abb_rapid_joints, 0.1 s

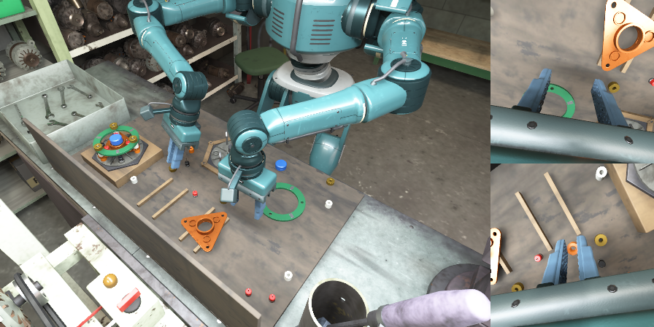R joints 88 29 -98 92 -114 81 -87, 546 -135 89, 33 -16 -93, -42 -91 0, 14. L joints 90 17 -98 62 -87 83 -140, 579 102 100, 1 0 -100, -8 -100 0, 55. Torso joints 370. Base. Camera 933 313 650, -60 -36 -71, -52 86 0
T_ROB_R: MoveAbsJ [88.0,28.6,-98.4,92.5,-113.7,81.2,-87.4], vmax, fine, tool0;
T_ROB_R: g_MoveTo 14.3;
T_ROB_L: MoveAbsJ [89.9,16.7,-97.7,61.7,-86.5,82.8,-139.5], vmax, fine, tool0;
T_ROB_L: g_MoveTo 54.5;
Set_torso [369.9];
Set_base [0.0,0.0,0.0];

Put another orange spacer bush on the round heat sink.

T_ROB_R: MoveAbsJ [88.8,27.5,-97.8,100.8,-113.5,85.1,-79.9], vmax, fine, tool0;
T_ROB_R: g_MoveTo 0.0;
T_ROB_L: MoveAbsJ [89.9,16.7,-97.7,61.8,-86.6,82.8,-139.4], vmax, fine, tool0;
Set_base [-0.1,-0.1,0.0];
